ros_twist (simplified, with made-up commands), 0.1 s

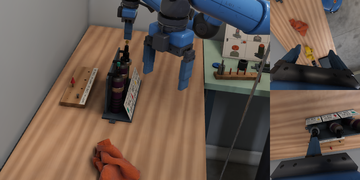R 174 -630 224, 0 -1 -100, 83 55 0, 0. L 626 -121 414, 0 0 -100, 0 100 0, 94. Base. Camera 1371 385 881, -68 -54 -50, -66 75 8

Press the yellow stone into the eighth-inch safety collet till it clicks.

right_twist: {linear: {x: -0.014, y: 0.001, z: -0.050}, angular: {x: 0.00, y: 0.00, z: 0.00}}
right_gripper: {position: 0.000}
left_twist: {linear: {x: 0.000, y: 0.000, z: 0.000}, angular: {x: 0.00, y: 0.00, z: 0.00}}
left_gripper: {position: 0.094}
cmd_vel: {linear: {x: 0.000, y: 0.000}, angular: {z: 0.00}}
